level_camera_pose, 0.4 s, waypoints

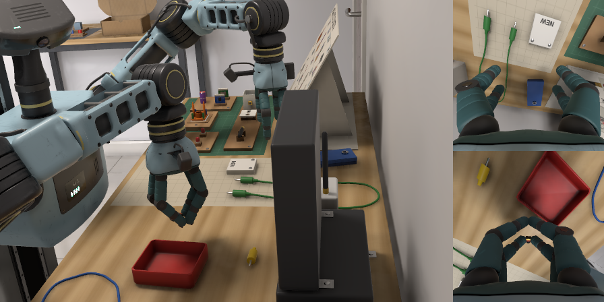R -114 454 824, 5 99 -12, -92 0 -38, 0, tips 19 -6 130, 19 7 131, -19 11 131, -19 -12 131. L 61 404 1092, 0 100 0, -6 0 100, 85, tips 19 50 131, 19 -51 131, -19 -50 131, -19 50 131. Base. Camera 517, -3 39 92, 100 9 0
R471613456505599488408500462000t500500500i500500500m500500500r500500500 L515601523500600500494500600085t500500500i500500500m500500500r500500500 B500500500

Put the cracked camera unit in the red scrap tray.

R467613442499599489401501514000t500502499i500497499m500494498r500506498 Lm500499500
